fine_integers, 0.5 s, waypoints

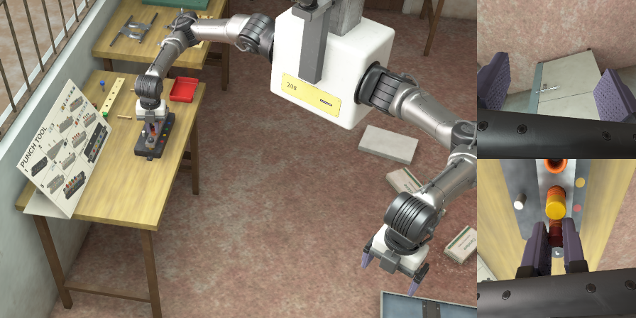R 302 -474 89, 0 0 -100, -63 78 0, 16. L 577 511 436, 0 0 -100, 0 100 0, 94. Base. Camera 1327 685 1428, -57 -44 -70, -62 78 2
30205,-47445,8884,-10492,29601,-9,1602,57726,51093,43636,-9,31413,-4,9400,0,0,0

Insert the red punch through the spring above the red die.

30254,-47451,8643,-10500,29594,-23,3100,57714,51101,43613,-8,31414,-6,9400,-8,0,2
